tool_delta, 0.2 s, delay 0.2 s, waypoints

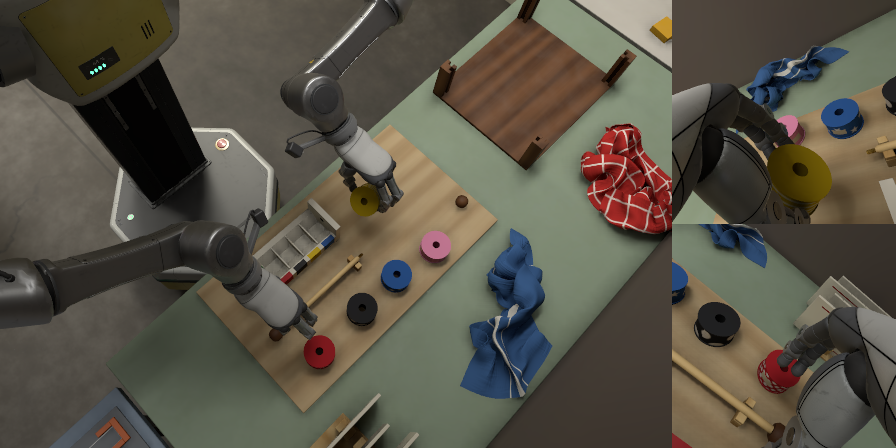R -84 980 202, -1 100 5, 77 4 -64, 78, tips 11 4 134, 26 98 136, 7 98 136, -11 43 71. L 68 976 420, 7 99 -15, -85 14 51, 53, tips 13 -15 134, 26 -85 135, 7 -83 135, -11 -46 60. Base. Camera 1093, 0 94 35, 100 0 0

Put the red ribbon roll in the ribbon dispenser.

R487543511501537494501t500500500i500500500m500500500r500500499 L567538485500465514486t501484498i499508499m500507498r500501501 B501500500
